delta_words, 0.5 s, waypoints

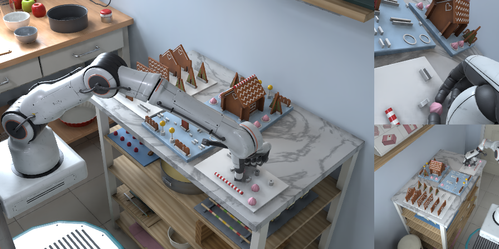R 190 1025 1086, 1 100 3, 34 -4 94, 9, tips 24 44 155, 25 86 157, 9 62 105, -14 57 94, -31 55 85. Base. Camera 1031, 1 61 79, 100 -1 0

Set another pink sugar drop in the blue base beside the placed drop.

R down 1 tipaway 0 close 9t500503498i500496498m500500491r500500493l501502493 B500500500
